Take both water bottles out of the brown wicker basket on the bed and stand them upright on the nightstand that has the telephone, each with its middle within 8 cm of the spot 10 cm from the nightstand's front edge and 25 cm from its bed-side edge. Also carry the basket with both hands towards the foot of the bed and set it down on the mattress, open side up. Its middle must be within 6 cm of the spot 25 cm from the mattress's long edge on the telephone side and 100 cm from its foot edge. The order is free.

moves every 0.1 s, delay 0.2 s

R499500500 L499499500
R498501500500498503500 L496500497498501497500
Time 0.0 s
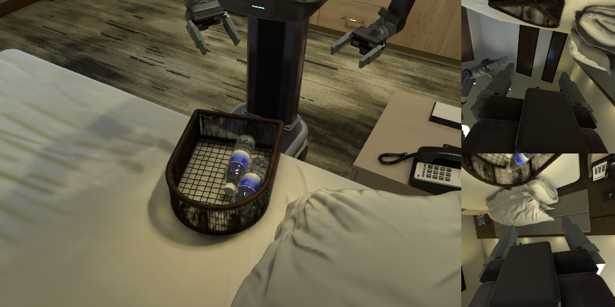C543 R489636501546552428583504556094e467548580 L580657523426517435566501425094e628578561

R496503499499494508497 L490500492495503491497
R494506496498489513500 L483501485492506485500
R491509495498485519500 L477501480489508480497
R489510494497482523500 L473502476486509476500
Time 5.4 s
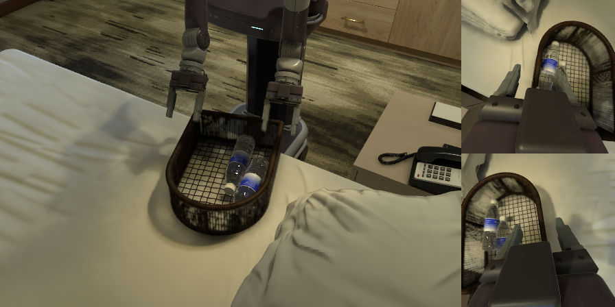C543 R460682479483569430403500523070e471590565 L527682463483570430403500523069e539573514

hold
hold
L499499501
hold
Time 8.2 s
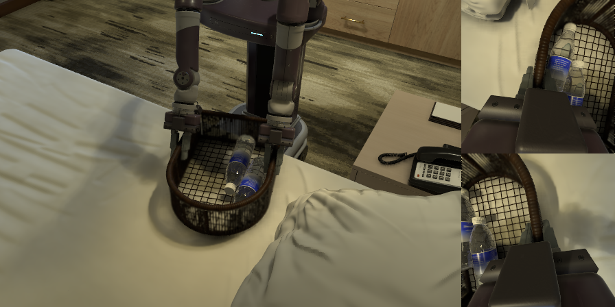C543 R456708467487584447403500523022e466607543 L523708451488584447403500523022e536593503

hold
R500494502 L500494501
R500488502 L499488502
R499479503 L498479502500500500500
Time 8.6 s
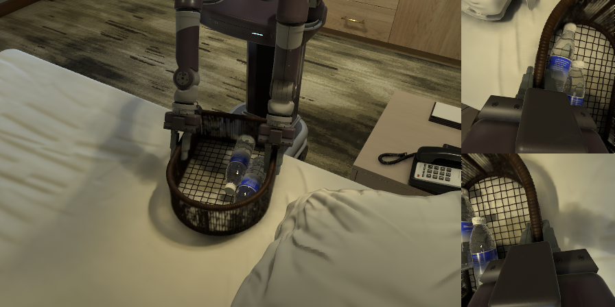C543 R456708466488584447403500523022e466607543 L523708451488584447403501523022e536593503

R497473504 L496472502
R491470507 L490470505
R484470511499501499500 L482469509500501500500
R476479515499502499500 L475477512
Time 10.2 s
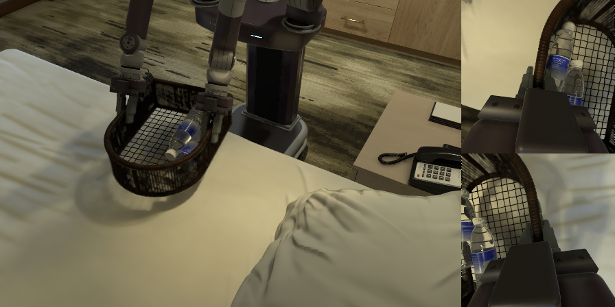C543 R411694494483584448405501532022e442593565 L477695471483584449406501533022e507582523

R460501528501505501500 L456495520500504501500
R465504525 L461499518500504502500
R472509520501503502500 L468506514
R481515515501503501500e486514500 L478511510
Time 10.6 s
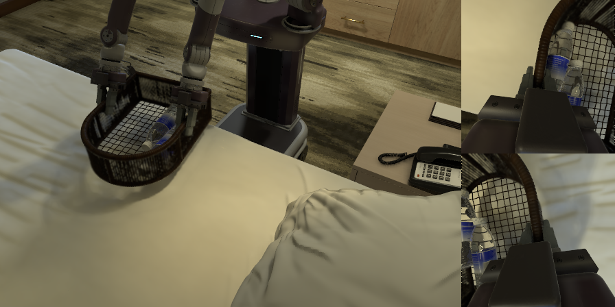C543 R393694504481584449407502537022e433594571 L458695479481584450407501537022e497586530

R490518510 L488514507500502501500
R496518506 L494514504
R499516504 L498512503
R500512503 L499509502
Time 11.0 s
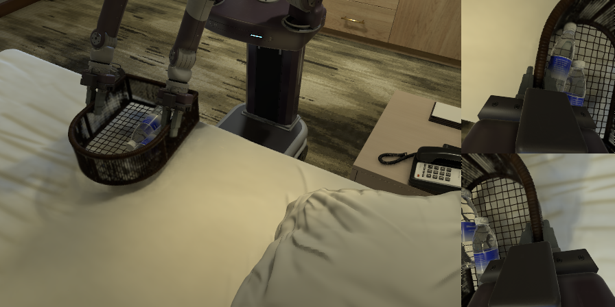C543 R383701510480584449408501539022e427600574 L447702483479584450408501539022e491593533

R501509503 L499506502
R501505502 L500503501
R502501502
hold
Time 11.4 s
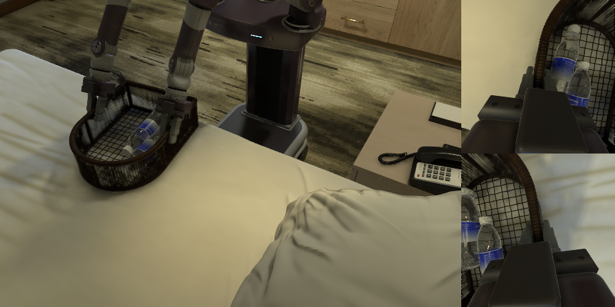C543 R382707511479584449408501539022e426606574 L446708484479584450408501540022e488598532

hold
R501497501500500500500 L502497501
hold
L502497501500500500500
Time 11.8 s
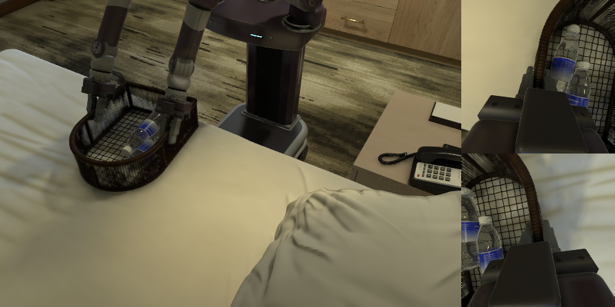C543 R382708511479584449408501539022e426607573 L446708484479584450408501540022e488599532

hold
R501499500500500500534 L501499500500500500534
hold
R502500501500500500500
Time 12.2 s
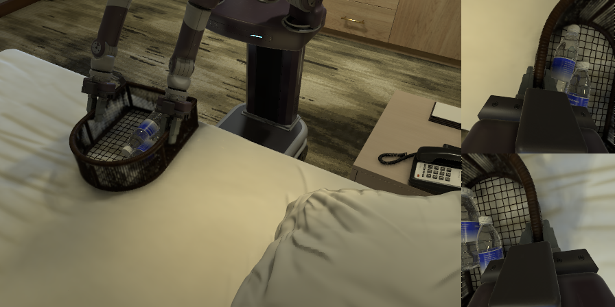C543 R382708511479584450408501539022e426607573 L446708484479584450408501540022e488599532

hold
R502497501 L502498501
R503491502501500501500 L503492502
R504483504 L503483504
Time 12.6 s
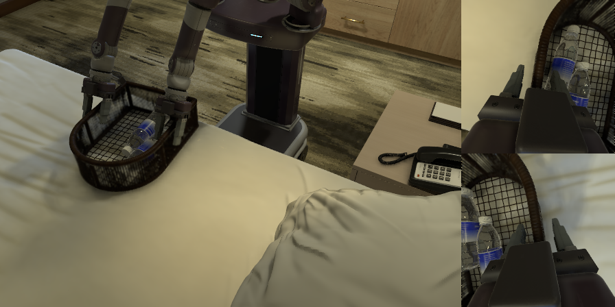C543 R382708511479584449408501539056e426607573 L446708484479584450408501540056e488599532

R504474505 L504472506
R504466507 L505464507
R506461508 L505459507
R512461507501500499503 L506459507500500501500
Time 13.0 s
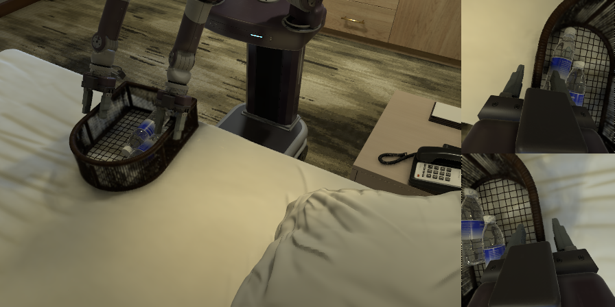C543 R383702512478584450408500539056e427601575 L446701485478584450408500540056e490593534

R525471506504500498500 L508467505499500504500
R539482504507501497506 L509475502498500507500
R548493503508501496500 L510480500498500508500
R551500502508500496503 L510482499498501507500
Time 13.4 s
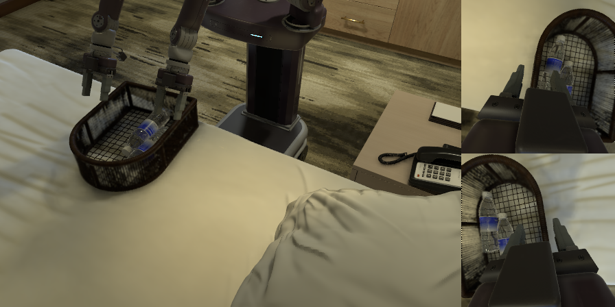C543 R388687515479585452408500539059e431586577 L448685488476583449409498540056e496580538

R548504502508500496500 L510486498498501507500
R545504502508500496504 L509490499498501507500
R542504502507500496500 L507493499498500507500
R541504502507500496500 L507493499498500507500
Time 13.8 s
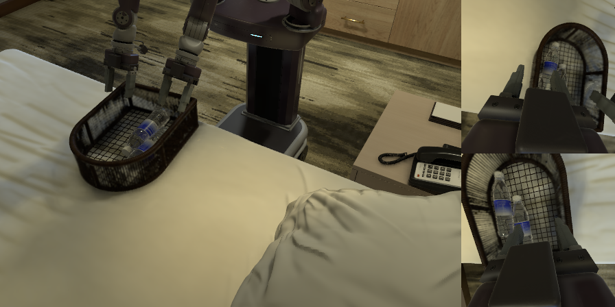C543 R408685516483591462409500541066e439575571 L452678487467578447410490542056e502573539

R538503501507500496500 L506493500499501506500
R532501501507501498500 L505495500499501505500
R523500500505501499500 L504496499
R513500500
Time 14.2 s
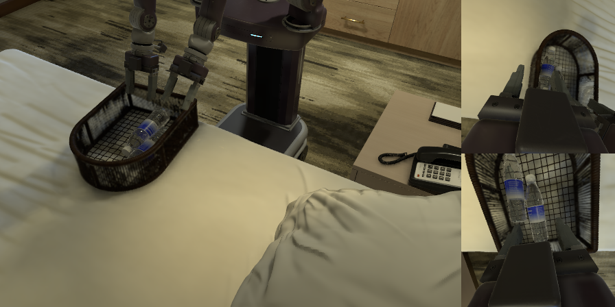C543 R424687517488595470408501540070e446572566 L454675487459573445411482543056e505571538

R505500501 L501499501500500501500
hold
hold
hold
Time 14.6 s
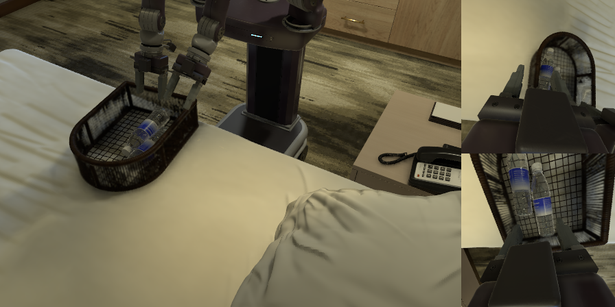C543 R430687518488596475409500541070e450572565 L455674487456571445412480543056e506570538

hold
R501499500
R502499499
hold
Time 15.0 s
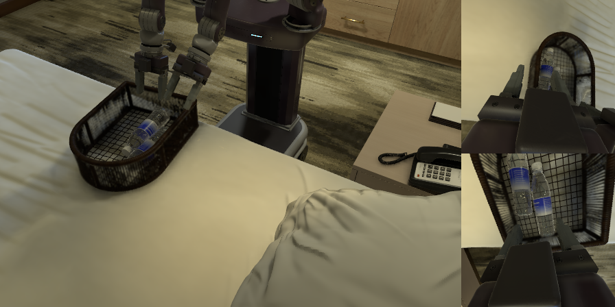C543 R430687518489596475409500541070e450572565 L455674487456571445412479543056e506570538

hold
R500504501503500498505 L503497499499500502500
R499510501506500497511 L507495499499501505503
R498517501509501496500 L510493498499501507500
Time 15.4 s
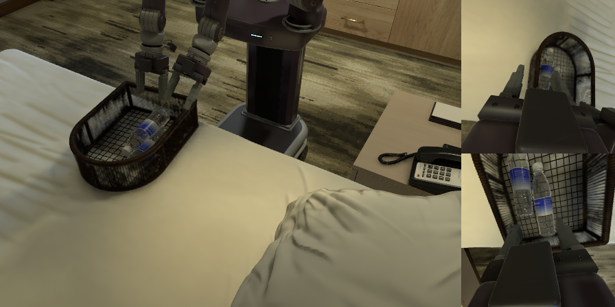C543 R431687517489596475409500541070e450572565 L455674487456571445412479543056e506570538

R497522501511501494506 L513491497498501510504
R497527501512501494500 L520488496499502513500
R497533501512500494500 L527485495501503516504
R499537501508500496500 L533484494504503517500
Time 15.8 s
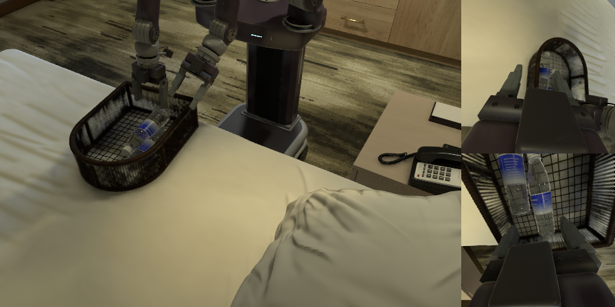C543 R430696517496599490409500542087e447579560 L460671486447563444416470545063e509569536

R500538501 L537485494506503516504
R500537501500500500500 L539485495508504515500
R500533500500500501503 L538486495509504513503
R500527499 L534489496509503510500
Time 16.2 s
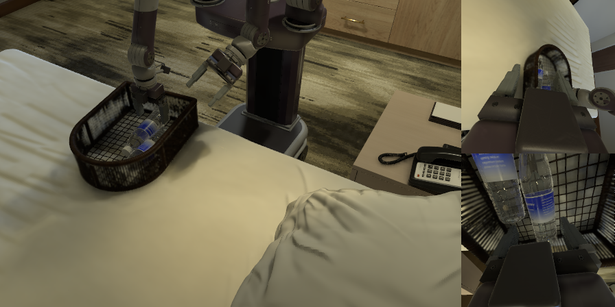C543 R429712518501600500409500542087e443594553 L474665484431552450428448546071e522567528

R500520500 L529491495508503508500
R500514501499500500500 L522493497506503506500
R500511501 L514496498504502504500
R500505501 L507497498
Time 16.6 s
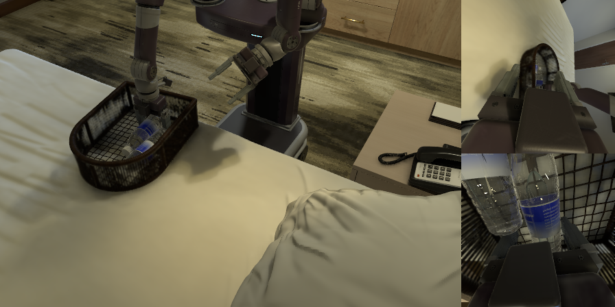C543 R429722518500600501409500542090e442604550 L488660482421547460439433541074e537565522

L502498500501500501503
L500499501500500500500
hold
hold
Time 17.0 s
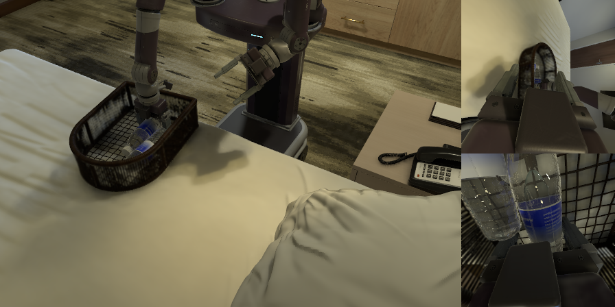C543 R429725518500600500409500542090e442606549 L490659482419545462441429540077e541565521

hold
hold
hold
hold
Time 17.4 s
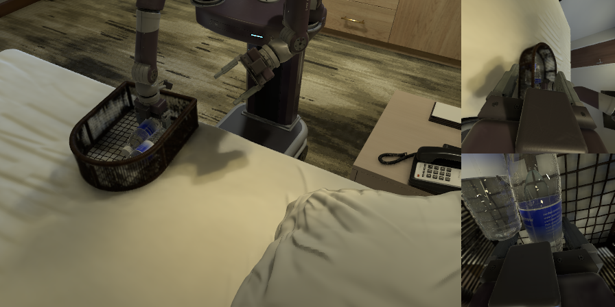C543 R429725518500600500409500542090e442606549 L490659482420546462441430540077e541566521

R499499501
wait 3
R500501500
R500503500
R500504501
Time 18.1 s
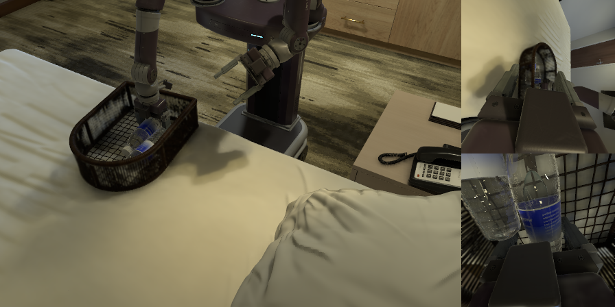C543 R429725518500600500409500542090e442606549 L490659482420546462441430540077e541566521

R500505501
R500506501
R500499501
hold
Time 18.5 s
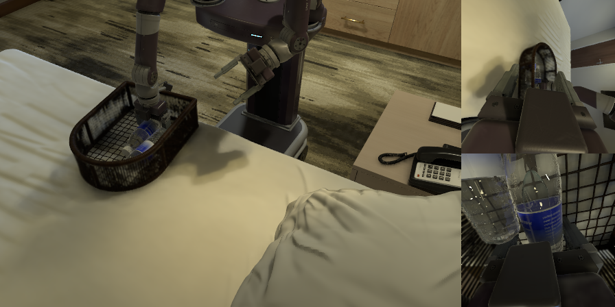C543 R429727518500600500409500542090e442608549 L490659482420546462441430540077e541566521

hold
hold
hold
hold
R500499500500500500460
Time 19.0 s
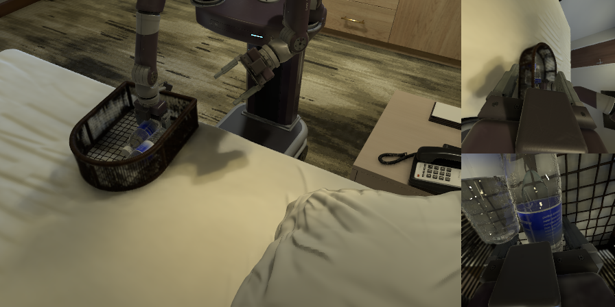C543 R429727518500600500409500542090e442608549 L490659482420546462441430540077e541566521

R501499500500500500460
R501499500500500500460
hold
R500499501
R500499500499500500460
R500499501500500500490
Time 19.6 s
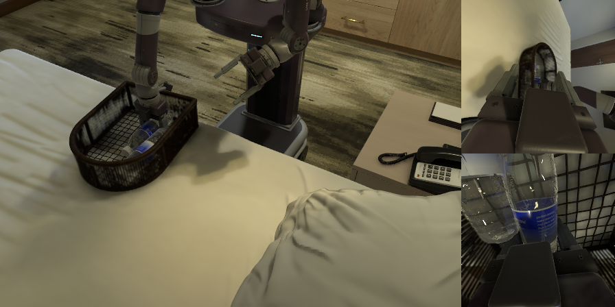C543 R429726518500600500409500542063e442608549 L490659482420546462441430540077e541566521

R500499501500500500490
R500499501500500500490
R500499501500500500490
hold
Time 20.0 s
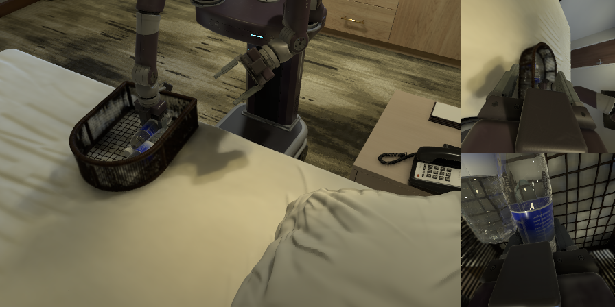C543 R429726518500600500409500542059e442608549 L490659482420546462441430540077e541566521

hold
hold
R500493500 L505497500501501502500
R500485500 L512495499503501503505
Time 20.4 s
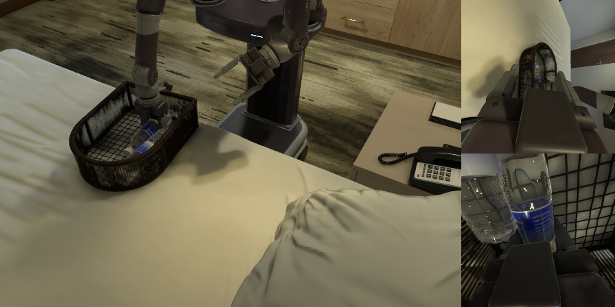C543 R429726518500600500409500542058e442608549 L490659482420546462441430540077e541566521

R500476500 L519493498505501505500
R500467500 L522492498506502506503
R500459501 L523493498507503506500
R500454500 L520494499506502505500
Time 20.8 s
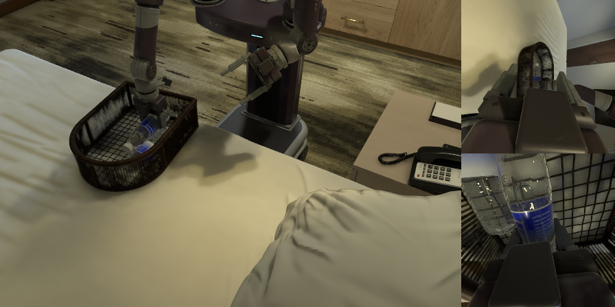C543 R429720518500600501409500542058e442603550 L496657481416543466446424537085e546565520

R500450500 L512496499503501503500
R501448500499499500500 L503498500501501501500
R506448496498496499500
R513451492496493498500
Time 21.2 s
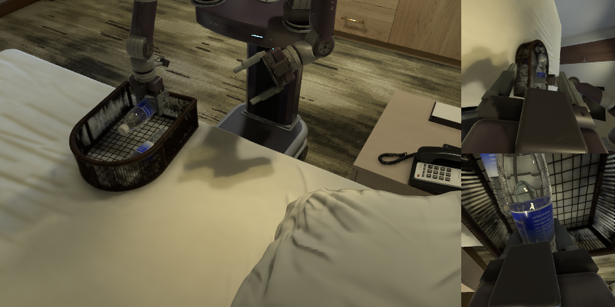C543 R429701518500600500409500542058e444589555 L503656480413540471452419533085e554566519

R522462486494489498500
R529474482492485497500
R532484480491483496500
R532489480490483496500
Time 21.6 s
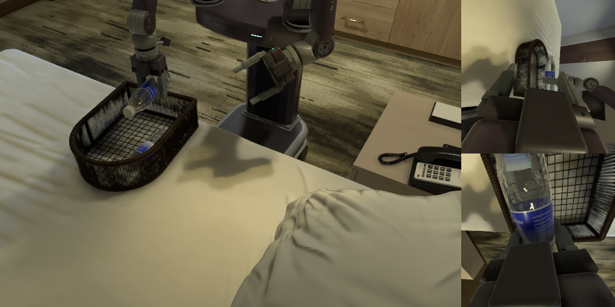C543 R436683513503600494405505530058e450576562 L503656480413540471452419533085e554566518

R531492480490484496500
R531492480490484496500
R532492480490484496500
R533491480489483496500
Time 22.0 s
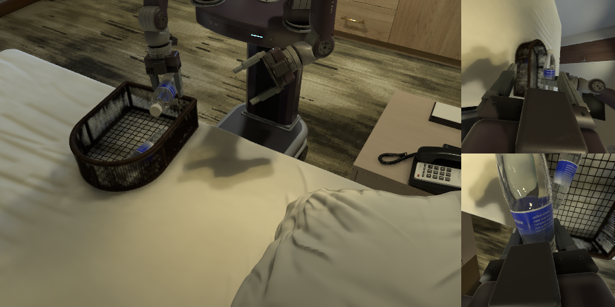C543 R450680505512598483401513505059e455573562 L503656480413540471452419533085e554566518

R532491481489483495500
R532492481490483495500
R532492481490484496500
R532492481490484496500
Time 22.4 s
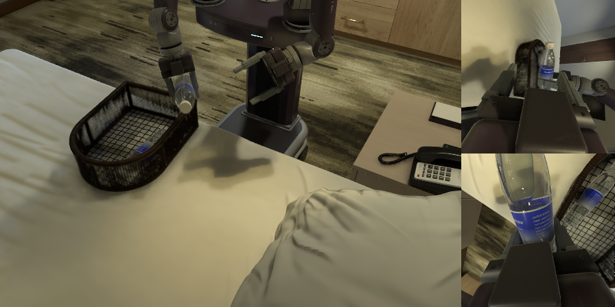C543 R464677497523594474404518478059e459574561 L503656480413540471452419533085e554566518

R532491482490483496500
R532491482490483496500 L500498502
R531492482490484496500
R528492484491486496500
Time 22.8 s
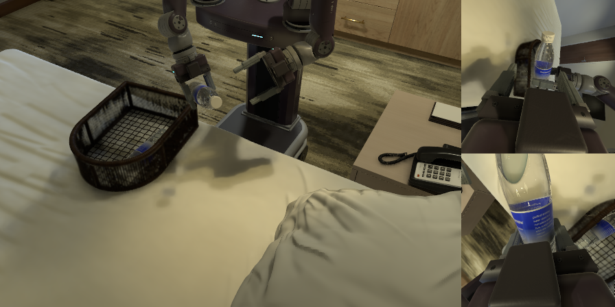C543 R478675489536588469414518453058e463576558 L503656480413540471452419533085e554566518

R523493487492488496500
R517494491494491497500
R509496496
R503496499498499499500
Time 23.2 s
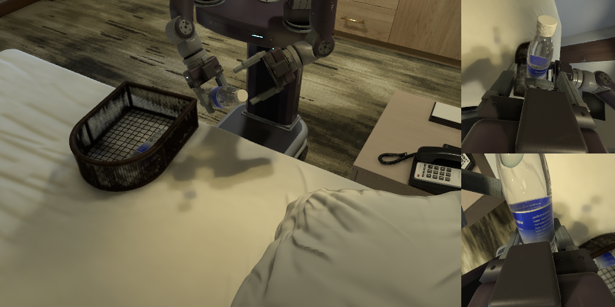C543 R489673483546583468426516435058e466580555 L503655480413540471452419533085e554566519

hold
hold
L494501498
L488503494
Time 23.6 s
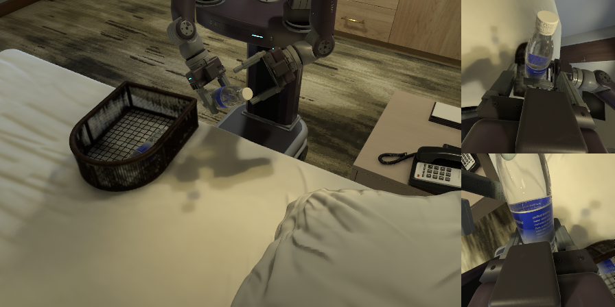C543 R490672482548581467427516433058e467581554 L503655481413540471452419533085e554566519

L481506491
L477507489
L475508489
L476508489
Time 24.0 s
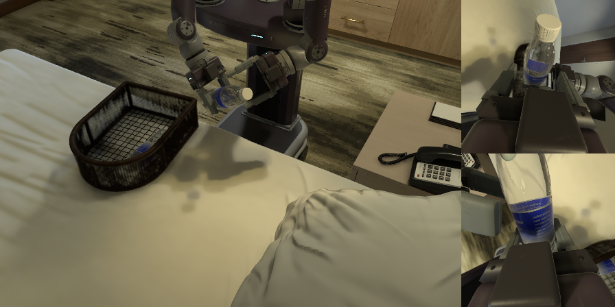C543 R490673482548581467427516433058e467581554 L497658477413540471452419533085e550568517

L480506491
L485504493
L492501497
hold
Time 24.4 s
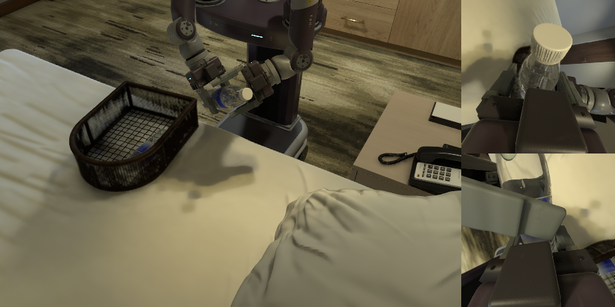C543 R490673482548581467427516433058e467581554 L488661472413540471452419533085e543572513

hold
L500499502500500501460
L500499501500500501460
L500499501500500500460
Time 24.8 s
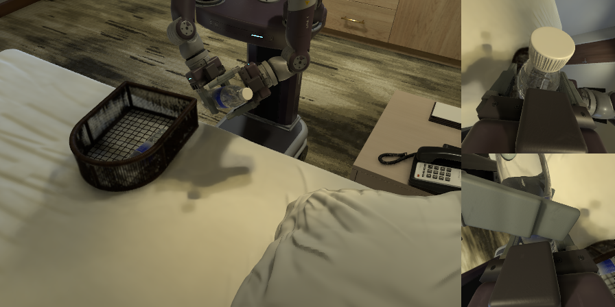C543 R491672482548581467427516433058e467581554 L486662471413540471452419533085e542573512

L499498502500500500460
R500500501500500500526 L499498502500500500490
L500499502500500500490
L500498501500499500490
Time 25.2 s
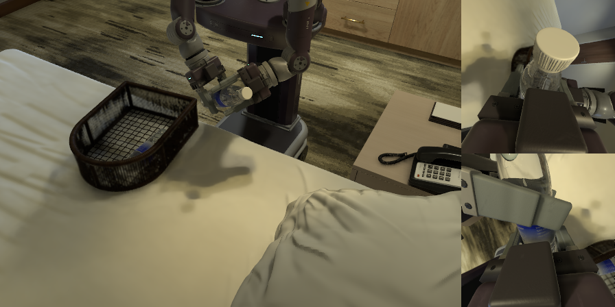C543 R490672482548581467428516433059e466581554 L486662471413539471452419533060e542574512

hold
R499498503 L500497502500500500500
R495490506 L500498502
R489481509
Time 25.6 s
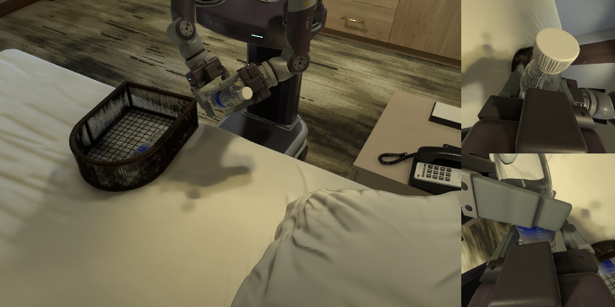C543 R490672482548581467428516433085e467581554 L486662471413540470452419533059e542574512

R482471513
R477466516501502501500 L501498501
R471474515502508502500 L507499500499498498500
R467487513504513502497 L515500498497495495500
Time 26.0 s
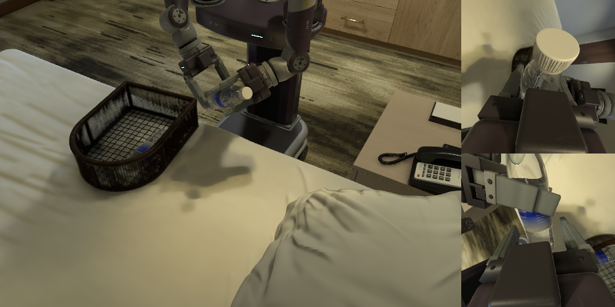C543 R485663486548581467427516433085e464575559 L486662471413540471452419533059e542574512

R469501509505516502500 L523502496496493492500
R472510506505518503500 L530503494495491490500
R474515503505518503500 L535504493495489489500
R476516503505518503500 L537504493495488488500
